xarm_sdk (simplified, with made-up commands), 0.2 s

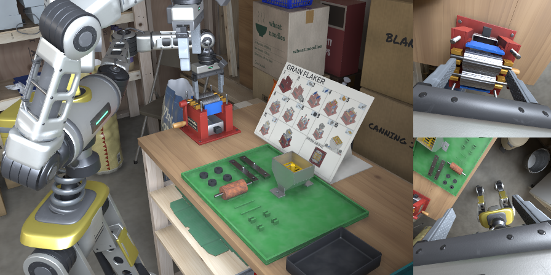R 339 39 506, 0 0 -100, 0 -100 0, 110. L 259 627 170, 1 0 -100, -77 -64 -1, 96. Base. Camera 564 -904 817, -18 86 -48, 98 18 -5
right.set_servo_cartesian([339.3, 38.8, 506.1, -180.0, 0.0, 0.0])
right.set_gripper_position(850)
left.set_servo_cartesian([258.7, 626.6, 169.8, -179.6, 0.0, -50.0])
left.set_gripper_position(740)
base.move(0.0, 0.0, 0.0)

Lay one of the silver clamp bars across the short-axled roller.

right.set_servo_cartesian([339.3, 38.7, 506.3, -179.9, 0.0, 0.1])
left.set_servo_cartesian([267.0, 614.8, 199.7, -179.6, 0.0, -46.5])
